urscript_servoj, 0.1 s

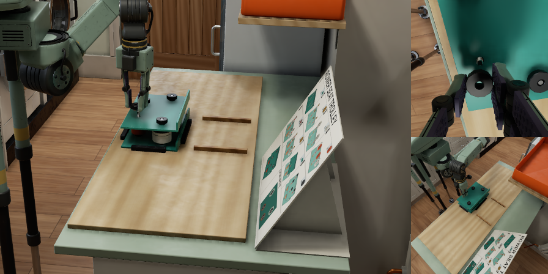R joints -57 116 58 134 49 91 -156, 476 -108 122, 0 0 -100, 95 -32 0, 27. Torso joints 619. Base. Camera 617 -1783 796, 2 91 -42, 100 -2 2
servoj([-1.0008, 2.0331, 1.0114, 2.3440, 0.8597, 1.5967, -2.7304])
rq_move(198)
set_torso([0.619])
set_base([0.000, 0.000, 0.0000])

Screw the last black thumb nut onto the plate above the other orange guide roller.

servoj([-1.0089, 2.0278, 1.0127, 2.3457, 0.8642, 1.5998, -2.7222])
rq_move(215)
